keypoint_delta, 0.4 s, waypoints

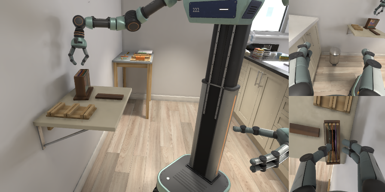R -392 260 1082, -4 95 -29, -99 -8 -14, 26, tips 0 -22 146, 12 21 146, -12 21 146. L 297 323 412, -95 26 16, 15 -5 99, 126, tips 0 75 145, 12 -74 147, -12 -74 147. Base. Camera 469, 1 40 92, 100 -3 0

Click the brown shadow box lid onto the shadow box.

R504499500504501502496500499t500496500i500504500m500505500 L500500500 B500500500
